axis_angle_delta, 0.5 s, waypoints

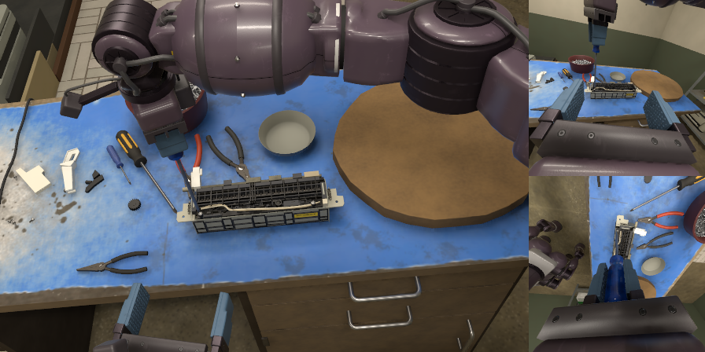R 789 -111 264, 1 0 -100, 89 -46 1, 23. L 609 37 235, 55 -84 -1, -84 -55 0, 94. Camera 329 103 801, 47 -37 -80, -73 -67 -11

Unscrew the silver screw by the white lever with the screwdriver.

right position: 0.1 0.1 -0.1; rotation: 0.00 0.00 -1.00 61.9; gripper: 0.0
left position: 0.0 0.0 -0.1; rotation: -0.15 0.43 -0.89 0.1
